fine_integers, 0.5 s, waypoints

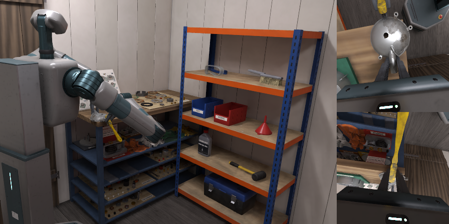R 547 74 879, 19 69 -70, -96 27 0, 21. L 594 240 887, 0 0 -100, -95 30 0, 26. Base. Camera -822 -1152 1470, 84 47 -28, 50 -86 4
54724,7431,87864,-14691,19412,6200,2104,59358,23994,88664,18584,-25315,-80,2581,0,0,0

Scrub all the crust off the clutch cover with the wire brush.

55397,9942,89880,-14669,19561,6089,32,59093,23915,88662,19366,-24714,-12,112,1,-4,-1
